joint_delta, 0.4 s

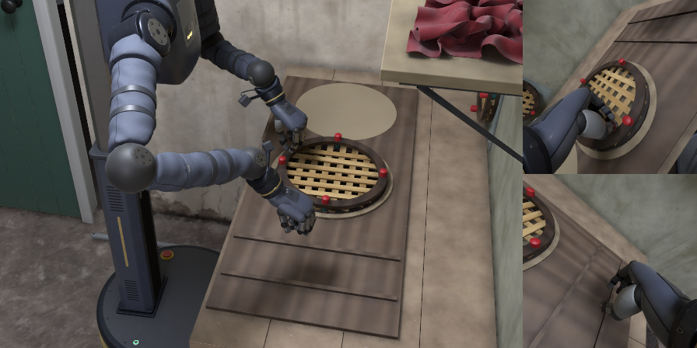R joints 32 74 -71 121 18 -50 75, 430 -318 126, 0 0 -100, 100 -5 0, 14, tips 15 26 124, 15 67 126, 6 43 74, -10 40 66, -21 39 60. L joints 0 22 -45 120 1 -70 26, 367 40 90, 0 0 -100, -90 44 0, 0, tips 15 -38 124, 16 -56 125, 6 -44 74, -10 -40 66, -22 -39 59. Torso joints 861. Base. Camera 541 -1525 1285, -12 76 -63, 99 15 -1

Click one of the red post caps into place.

R499500500500499501500501t500500500i500500500m500500500r500500499l500500500 L491472552468430473592501t500500500i500499500m500500500r500500500l500500500 B500500500
